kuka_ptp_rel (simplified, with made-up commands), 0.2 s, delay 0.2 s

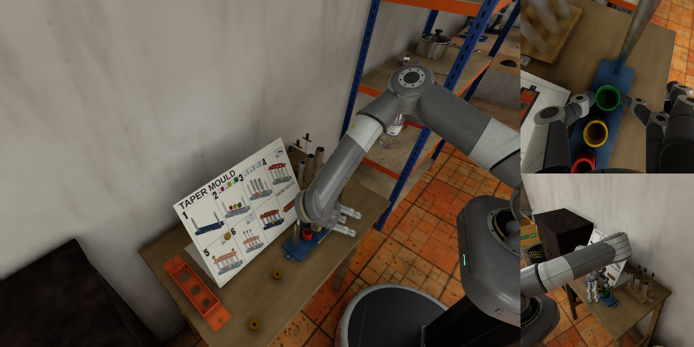R joints 41 77 61 116 122 -116 114, 490 -84 44, -9 -59 -80, -100 7 6, 39, tips 0 -32 176, 30 106 171, 0 30 178, -30 105 170. Torso joints 818. Base. Camera 449 552 822, 30 -65 -69, -91 -41 -1

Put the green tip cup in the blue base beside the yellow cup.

GRIP(42.4)
SET_thumb({thumb_x 0.0, thumb_y -3.3, thumb_z 0.0})
SET_middle({middle_x 0.0, middle_y 4.4, middle_z 0.2})
SET_ring({ring_x 0.0, ring_y -0.6, ring_z -1.0})
